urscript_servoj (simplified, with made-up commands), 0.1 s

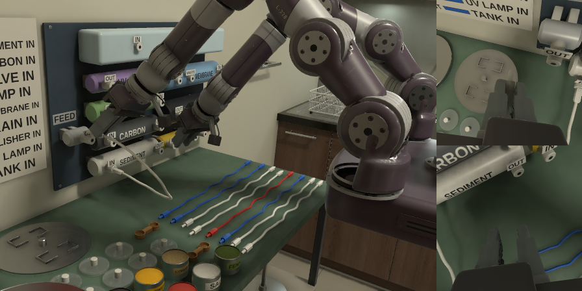R joints -34 42 14 86 105 -30 -64, 578 30 1036, 63 -15 -76, -28 -96 -4, 21. L joints 2 42 -9 105 97 -16 -101, 626 276 1110, 61 31 -73, 17 -95 -26, 11. Torso joints 798. Base. Camera -69 917 1398, 49 -81 -32, -85 -53 6
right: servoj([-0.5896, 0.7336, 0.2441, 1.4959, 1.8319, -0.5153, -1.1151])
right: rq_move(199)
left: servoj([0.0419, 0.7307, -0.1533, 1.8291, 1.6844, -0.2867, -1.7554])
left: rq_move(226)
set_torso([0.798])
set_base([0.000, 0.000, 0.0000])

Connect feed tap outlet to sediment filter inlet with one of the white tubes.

right: servoj([-0.5675, 0.6479, 0.2743, 1.5967, 1.8325, -0.5706, -1.0747])
left: servoj([0.0211, 0.7398, -0.1452, 1.8137, 1.5702, -0.2523, -1.7712])
left: rq_move(255)
set_base([0.000, 0.000, 0.0002])
